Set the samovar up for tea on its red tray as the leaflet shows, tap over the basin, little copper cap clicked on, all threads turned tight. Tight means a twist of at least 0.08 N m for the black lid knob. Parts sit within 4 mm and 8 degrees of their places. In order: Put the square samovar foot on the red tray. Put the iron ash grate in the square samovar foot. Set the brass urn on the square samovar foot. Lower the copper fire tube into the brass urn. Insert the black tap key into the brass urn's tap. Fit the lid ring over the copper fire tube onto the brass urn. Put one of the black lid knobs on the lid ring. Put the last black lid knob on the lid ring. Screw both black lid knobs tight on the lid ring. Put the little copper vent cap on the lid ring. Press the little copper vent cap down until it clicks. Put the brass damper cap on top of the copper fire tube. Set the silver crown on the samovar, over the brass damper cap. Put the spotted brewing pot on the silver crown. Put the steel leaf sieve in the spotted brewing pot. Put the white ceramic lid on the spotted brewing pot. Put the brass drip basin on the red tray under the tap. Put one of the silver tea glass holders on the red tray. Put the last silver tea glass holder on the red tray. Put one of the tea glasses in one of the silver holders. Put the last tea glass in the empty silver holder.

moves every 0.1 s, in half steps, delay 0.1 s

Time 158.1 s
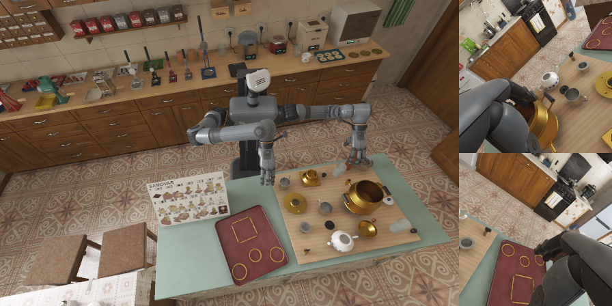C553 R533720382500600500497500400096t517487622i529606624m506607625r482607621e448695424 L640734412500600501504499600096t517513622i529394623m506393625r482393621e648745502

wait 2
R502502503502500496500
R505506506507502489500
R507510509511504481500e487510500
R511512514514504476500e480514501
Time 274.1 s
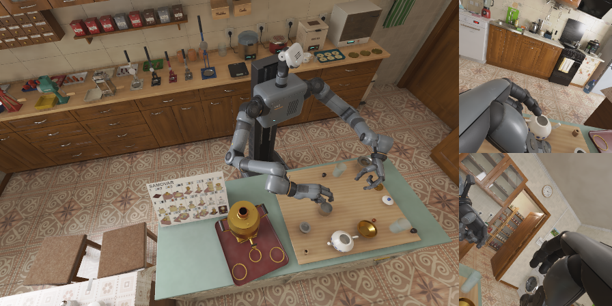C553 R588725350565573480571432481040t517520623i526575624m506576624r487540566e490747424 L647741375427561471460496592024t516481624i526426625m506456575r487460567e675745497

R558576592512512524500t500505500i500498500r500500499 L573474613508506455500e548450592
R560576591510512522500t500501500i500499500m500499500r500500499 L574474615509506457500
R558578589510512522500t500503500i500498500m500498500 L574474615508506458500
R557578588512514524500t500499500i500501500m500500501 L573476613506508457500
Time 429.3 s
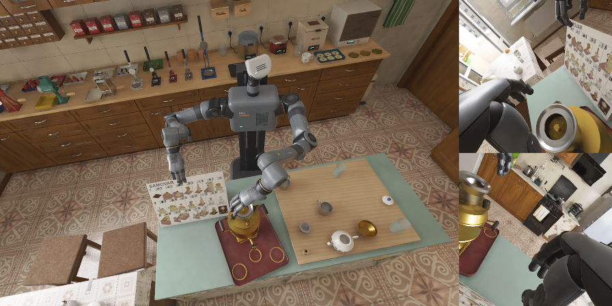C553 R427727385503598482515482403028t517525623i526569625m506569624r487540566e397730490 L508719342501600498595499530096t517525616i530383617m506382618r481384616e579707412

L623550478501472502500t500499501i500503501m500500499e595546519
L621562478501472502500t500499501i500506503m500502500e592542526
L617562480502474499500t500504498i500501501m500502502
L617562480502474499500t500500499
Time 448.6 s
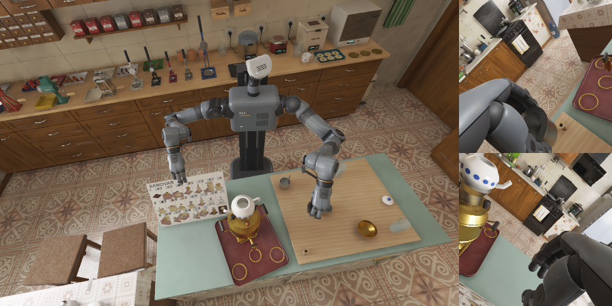C553 R428727385503598482515482403028t517525623i526569625m506569624r487540566e397730490 L578737341500600500519500598040t517483623i526427625m506427625r487458556e625727432

L382434502500520500500
L377446503500520500500e434458453
L374448503500520500500
L373448504498522501500
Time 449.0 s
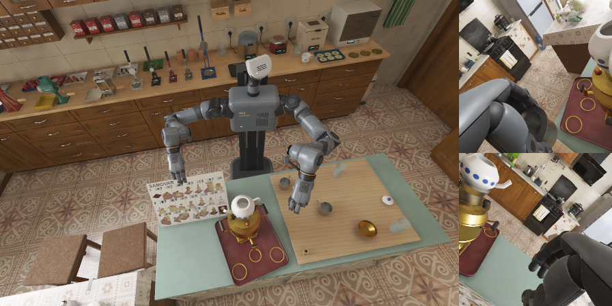C553 R428727385503598482515482403028t517525623i526569625m506569624r487540566e397730490 L551718342500600501534499594040t517483623i526427625m506427625r487458556e611718421

L373448504498522501500
L373450504498520501500
L374450506500520500500
L378456505500522500500
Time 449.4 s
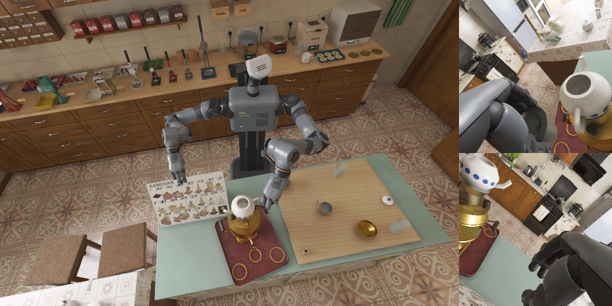C553 R428727385503598482515482403028t517525623i526569625m506569624r487540566e397730490 L523707342500600500548500588040t517483623i526427625m506427625r487458556e592708413

L387470503498520501500
L426504503498512501500
L470534501
L496532498500502503500
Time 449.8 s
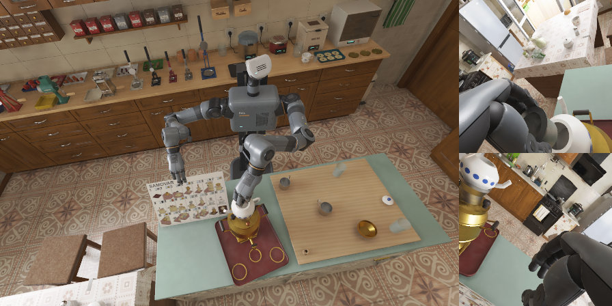C553 R427727385503598482515482403028t517525623i526569625m506569624r487540566e397730490 L500701343501600500560499580040t517483623i526427625m506427625r487458556e574700412

hold
L503500500
hold
hold
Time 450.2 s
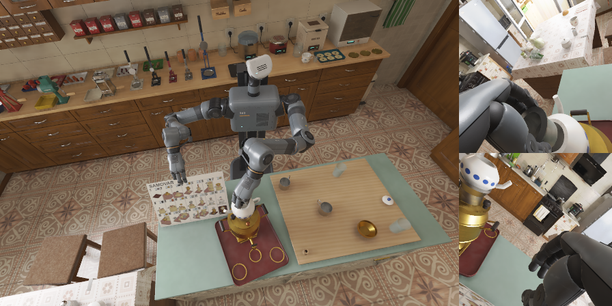C553 R428727384503598482515482403028t517525623i526569625m506569624r487540566e397730490 L500705343500600500560500580040t517483623i526427625m506427625r487458556e574703412

hold
hold
hold
hold
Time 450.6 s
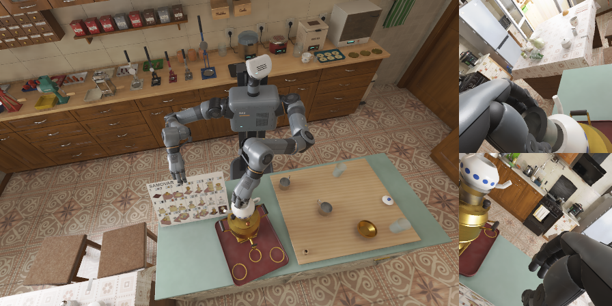C553 R428727384503598482515482403028t517525623i526569625m506569624r487540566e397730490 L500705343500600500560500580040t517483623i526427625m506427625r487458556e575703412

L502500499
Lt502488499m500508497r500499500
hold
hold
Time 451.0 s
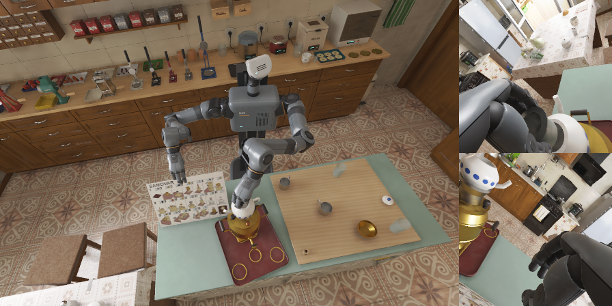C553 R428727385503598482515482403028t517525623i526569625m506569624r487540566e397730490 L500706343500600500560500580040t517483623i526427625m506427625r487458556e575703412

hold
L498510501496500498500
L497518502493500498500
L497522500492500499500
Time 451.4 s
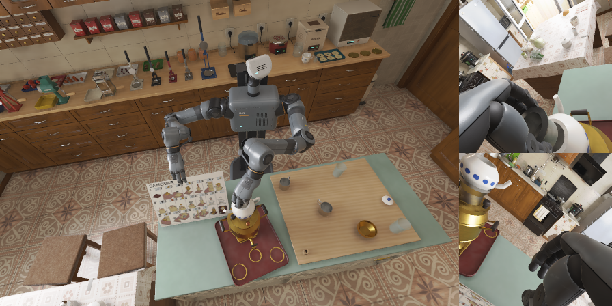C553 R428727385503598482515482403028t517525623i526569625m506569624r487540566e397730490 L500706343500600499560500580040t518484623i526427625m506428624r486457556e575703412

L497520500
L498518501497500500500
L500516500
L500516500
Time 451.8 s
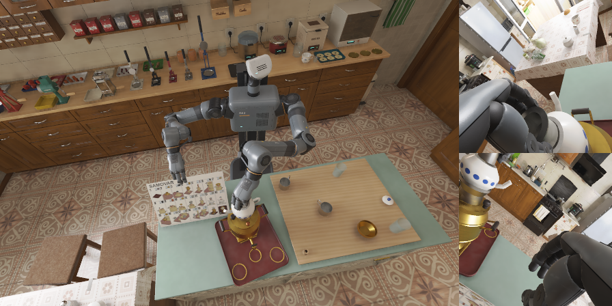C553 R428727385503598482515482403028t517525623i526569625m506569624r487540566e397730490 L499711343501600495560503580040t518484623i526427625m506428624r486457556e577707412

L501516502
L503510500
Lt500487498i500506499m500507498
hold
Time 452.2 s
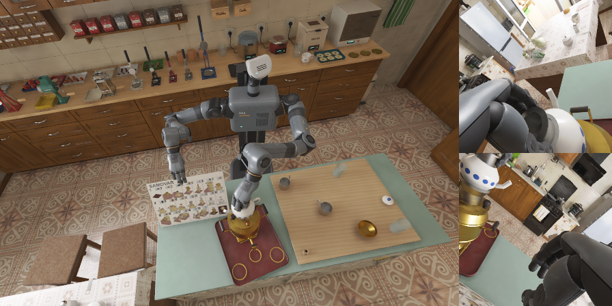C553 R428727385503598482515482403028t517525623i526569625m506569624r487540566e397730490 L499714343501600495560504580040t518484623i526427625m506428624r486457556e578709412

hold
hold
Lt500490499i500505499m500505498
Lt500497500i500502500m500502500
Lt500501500i500499500m500499500
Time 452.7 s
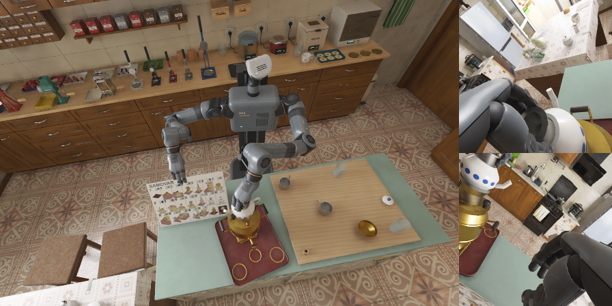C553 R428727385503598482515482403028t517525623i526569625m506569624r487540566e397730490 L499714343501600495560504580040t517484623i526427625m506428625r486457556e578709412

Lt500501500i500499500m500499500
Lt500502500i500498500m500498500
Lt500502500i500498500m500498500
Lt500506500i501493500m500493500r500501502
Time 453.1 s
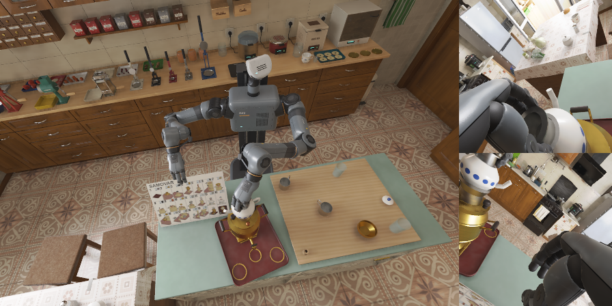C553 R428727385503598482515482403028t517525623i526569625m506569624r487540566e397730490 L499714343501600495560504580044t517486623i526425625m506425625r486457556e578709412

Lt500510500i501488500m500487500r500501505
Lt500510500i501489500m500488500r500501505
Lr500501505
Lt500502500r500501505
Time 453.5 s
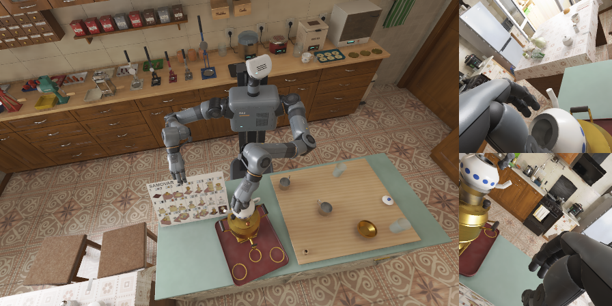C553 R428727385503598482515482403028t517525623i526569625m506569624r487540566e397730490 L499714343501600495560504580066t517496623i527413625m506413625r487458561e578709412

Lt500499500i500499500r500501504
Lr500501503
hold
L500500500
L500502500r500500501
hold
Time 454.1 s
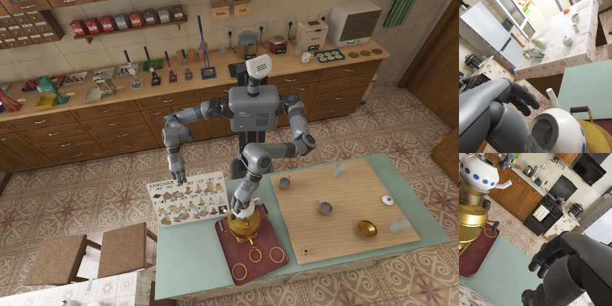C553 R428727385503598482515482403028t517525623i526569625m506569624r487540566e397730490 L499714343501600495560504580067t517496623i527412625m506412625r487460566e578709412

L500504500
hold
hold
hold
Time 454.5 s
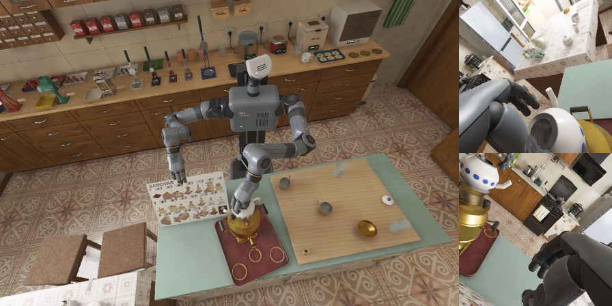C553 R428727385503598482515482403028t517525623i526569625m506569624r487540566e397730490 L499715343501600495560504580067t517496623i527412625m506412625r487460567e578710412

hold
L501492502
L501472502
L500452500
L498444501e491458502
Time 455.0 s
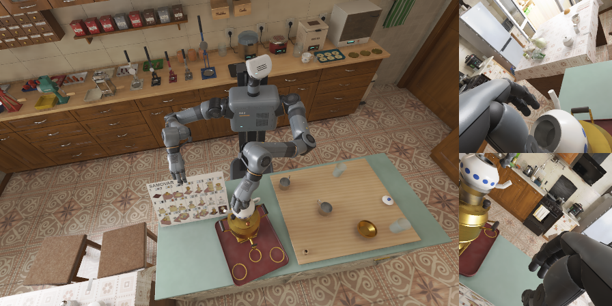C553 R428727384503598482515482403028t517525623i526569625m506569624r487540566e397730490 L500711343501600495560504580067t517496623i527412625m506412625r487460567e577708412

L498450501
L500470500
hold
hold
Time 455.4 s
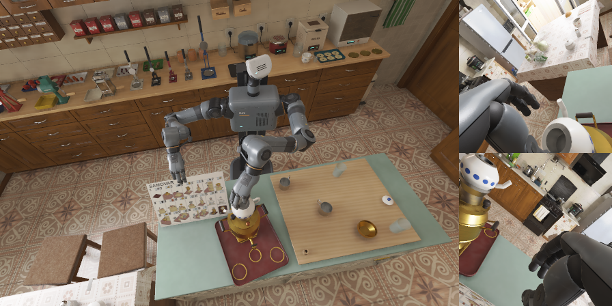C553 R428727385503598482515482403028t517525623i526569625m506569624r487540566e397730490 L499702343501600495560504580067t517496623i527412625m506412625r487460567e575701412

hold
L527510504500494500500t500496500i500503500m500503500
L557520511500488500500t500491500i499508500m500508500
L591532514500484500500t500487500i499512500m500512500
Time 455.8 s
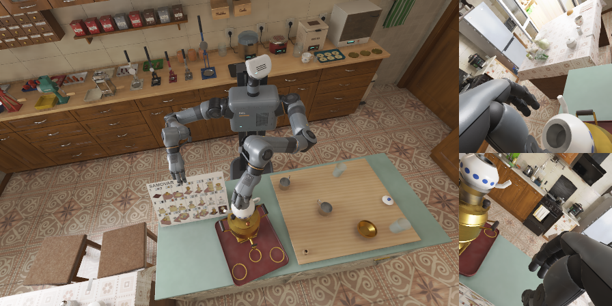C553 R427727385503598482515482403028t517525623i526569625m506569624r487540566e397730490 L503704343501600495558504581064t517494623i527413625m506413625r487460567e577702412

L613542517501480502500t500488500i499512500m500512500
L623546519503478500500t500489500i499512500m500513500
L626548520503478500500t500491500i499507500m500506500
L624548521502476499500t500492500i499506500m500506500
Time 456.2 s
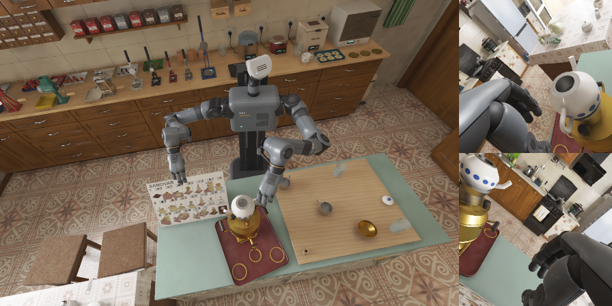C553 R428727384503598482515482403028t517525623i526569625m506569624r487540566e397730490 L527713347501600495545504589035t517480624i526428625m506428625r487460567e596713415

L624548521502476499500t500501500i500502500m500503499
L626548520503476500500t500497499i500505499m500506498r500500498e590534559
L629548520503478500500t500498500i500502500m500502500r500500499
L627548521502478499500t500495500i500502500m500502500
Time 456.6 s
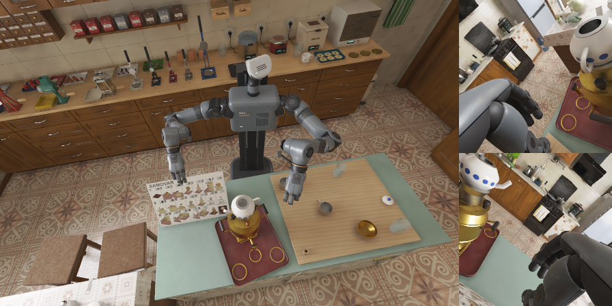C553 R428727385503598482515482403028t517525623i526569625m506569624r487540566e397730490 L554724352502600496529503596026t517476623i525433624m506434624r487460566e617723425

L624548521502476499500t500500501i500499501m500499501r500500501
L623548519503476500500t499500500i500499500
L623548519503476500500
L624548521502478499500
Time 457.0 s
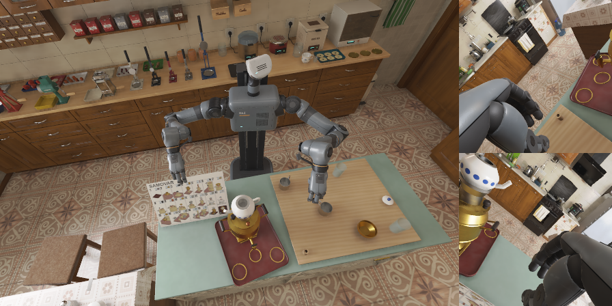C553 R428727385503598482515482403028t517525623i526569625m506569624r487540566e397730490 L581734356502600498512502599024t517474624i525433625m506433625r487460567e633729442

L624548521500478500500
L624548521500476500500
L626548520502476499500
L626548520502476499500
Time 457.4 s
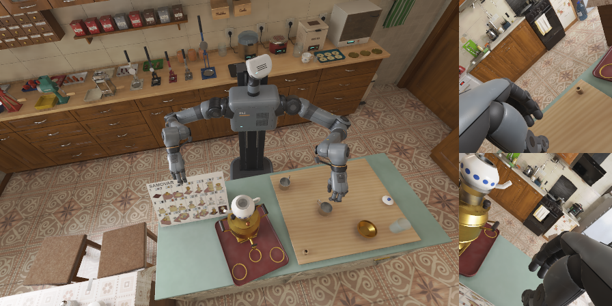C553 R428727385503598482515482403028t517525623i526569625m506569624r487540566e397730490 L605743361502600498496502600024t516474623i525433625m506433625r487460567e643731460

L624548521500476500500
L624548521500478500500
L624548521502478499500e509504549
L624550521503476500500e506504539
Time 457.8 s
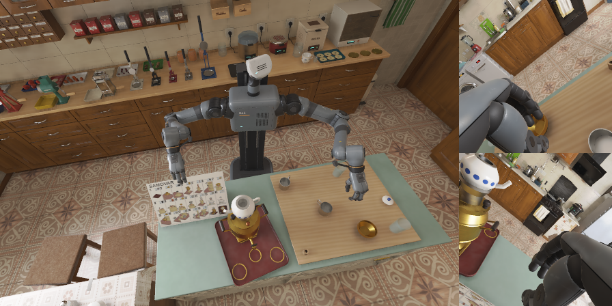C553 R428727385503598482515482403028t517525623i526569625m506569624r487540566e397730490 L636755366502600499477502597024t516474623i525433625m506433625r487460567e646733474

L624550521500476500500e502508532
L621550521500476500500
L623548522500476500500
L624548521500478500500
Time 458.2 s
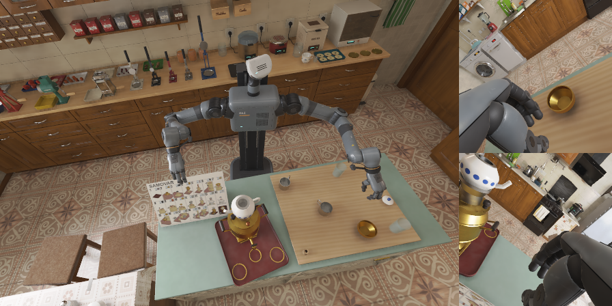C553 R428727385503598482515482403028t517525623i526569625m506569624r487540566e397730490 L663766370501600500460501592024t516474623i525433625m506433625r487460567e647735481

L624550521500478500500
L623548519500476500500
L621550521502476499500
L617550519502478499500
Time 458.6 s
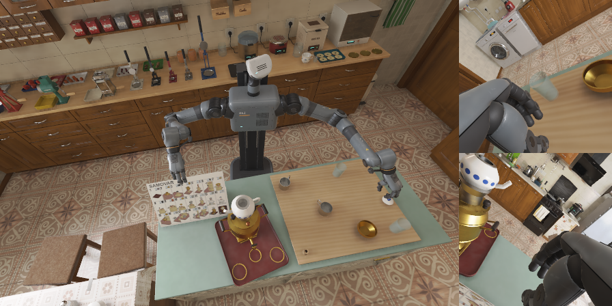C553 R428727385503598482515482403028t517525623i526569625m506569624r487540566e397730490 L690776375500600500445500583024t516474623i525433625m506433625r487460567e646737481

L605552516500480500500
L569554509499486498500
L531550503499494498500
L507530499
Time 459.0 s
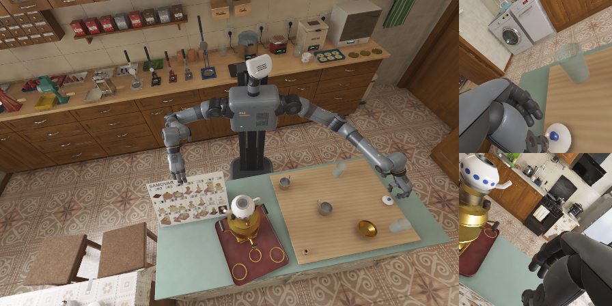C553 R428727384503598482515482403028t517525623i526569625m506569624r487540566e397730490 L709788378500600500435500576024t516474623i525433625m506433625r487460567e644738472

L500510497
L499500498
hold
hold
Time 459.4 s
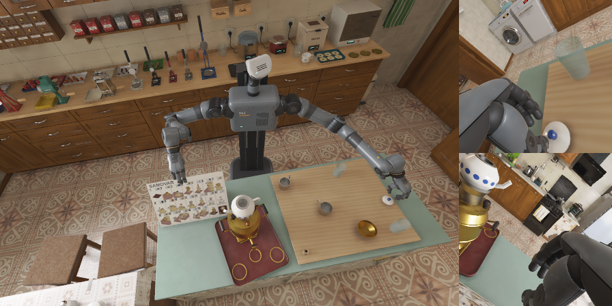C553 R428727385503598482515482403028t517525623i526569625m506569624r487540566e397730490 L710790378500600500435500576024t516474623i525433625m506433625r487460567e643739471

L502524496
L502548493
L499556493
L500548497
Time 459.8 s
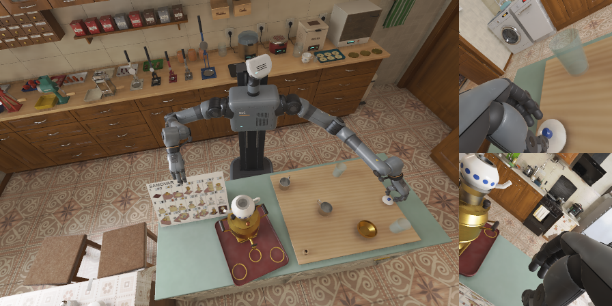C553 R428727385503598482515482403028t517525623i526569625m506569624r487540566e397730490 L710797377500600500435500576024t516474623i525433625m506433625r487460567e642741469

L498528501
hold
L498500501
L500500500
